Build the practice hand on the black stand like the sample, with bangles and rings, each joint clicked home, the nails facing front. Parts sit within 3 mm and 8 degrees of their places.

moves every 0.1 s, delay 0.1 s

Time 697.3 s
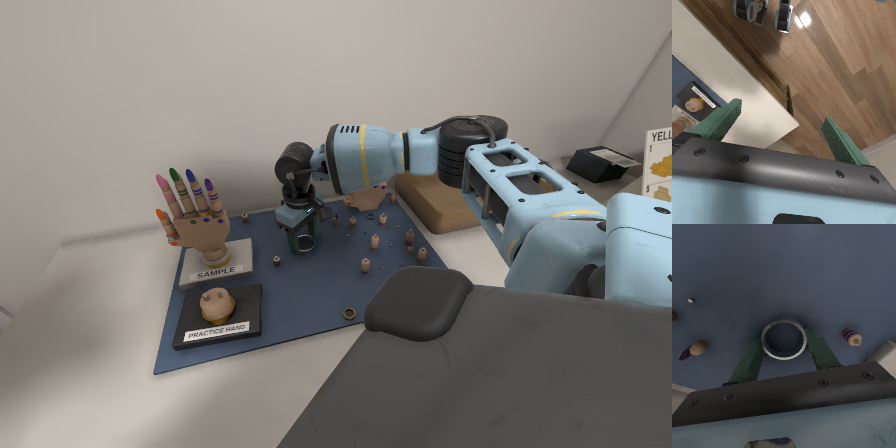C540 R482620372500600500443500418057e555549353 L432533227501600500438501422110e391515173 E448540

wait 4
R499486499e501492500
R497473495e501487500
R489466485
R481467474
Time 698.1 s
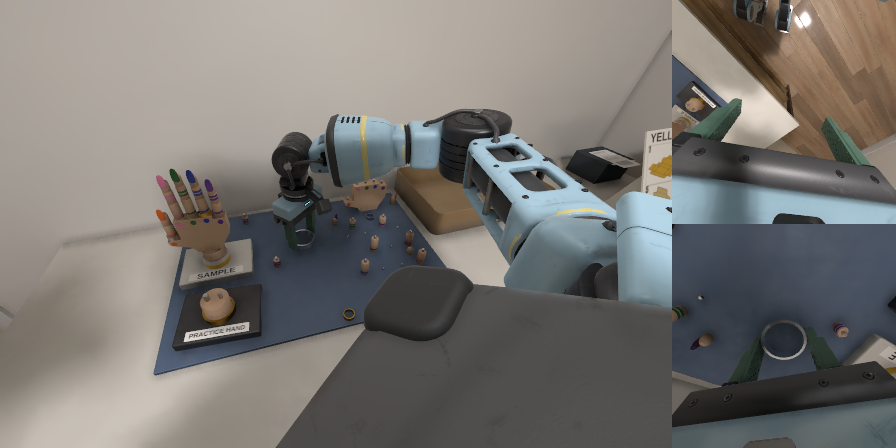C540 R481613371500600500442500418057e555547353 L432534227501600500438501422110e391516173 E448540

R474472465
R471478461
R470484459e471492499
R469487458e468490497
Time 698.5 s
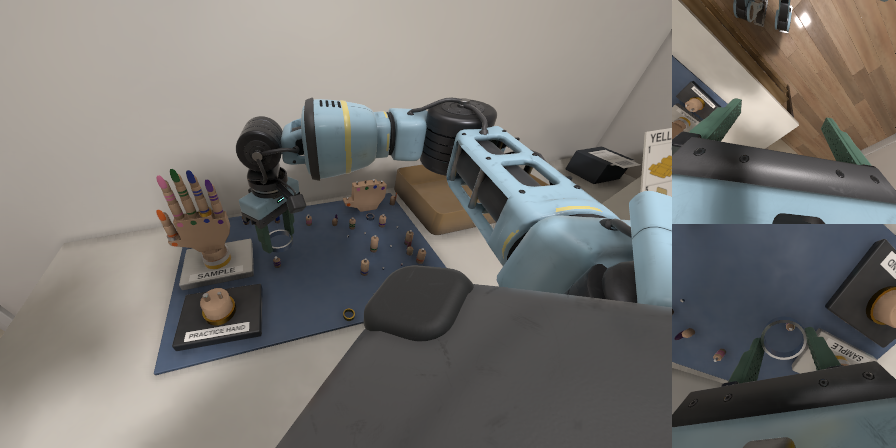C539 R469602356500600500442500418057e547543354 L432534227501600500438501422110e391516173 E448540

R468490457
R468491457
R470497457
R471498460
